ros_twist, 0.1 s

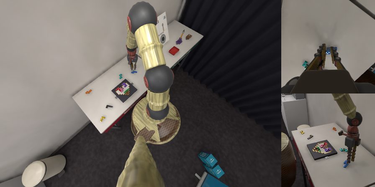R 526 -227 53, 0 0 -100, -84 -54 0, 17. Camera 19 150 892, 26 -25 -93, -69 -73 0

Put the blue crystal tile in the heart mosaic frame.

twist: {linear: {x: -0.033, y: 0.031, z: -0.028}, angular: {x: 0.00, y: 0.00, z: 0.00}}
gripper: {position: 0.024}
